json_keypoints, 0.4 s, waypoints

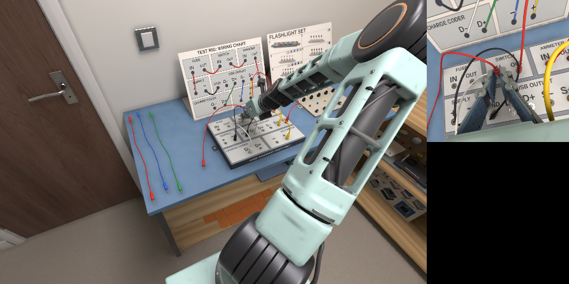R 558 -302 85, 60 0 -80, 1 -100 1, 10. Base. Camera -9 103 684, 61 -27 -75, -41 -91 0
{"arm": {"points": [486.0, -301.8, 181.7, 557.4, -286.6, 85.2, 557.7, -317.1, 85.4]}, "base": [0.0, 0.0, 0.000]}

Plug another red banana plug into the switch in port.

{"arm": {"points": [486.3, -300.8, 178.6, 557.6, -291.6, 81.9, 557.8, -311.5, 82.2]}, "base": [0.0, -0.2, 0.000]}
